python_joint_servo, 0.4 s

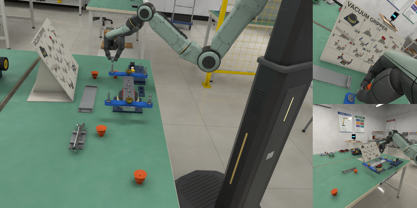R joints -45 16 109 -1 -84 2, 482 426 975, 3 4 -100, 73 68 5, 0, tips 20 43 149, 22 71 150, 8 54 78, -13 50 69. Torso joints 703. Base. Camera -626 1004 1432, 69 -54 -48, -56 -82 11
arm.servo_j([-0.786, 0.275, 1.896, -0.018, -1.474, 0.037])
arm.gripper.move(0.000)
arm.move_thumb(0.020, 0.043, 0.149)
arm.move_index(0.022, 0.071, 0.150)
arm.move_middle(0.008, 0.054, 0.078)
arm.move_ring(-0.013, 0.050, 0.069)
torso.move(0.703)
base.move(0.000, 0.000, 0.000)

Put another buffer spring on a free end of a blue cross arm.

arm.servo_j([-0.783, 0.274, 1.884, -0.012, -1.469, 0.039])
arm.move_thumb(0.021, 0.049, 0.147)
arm.move_index(0.022, 0.066, 0.149)
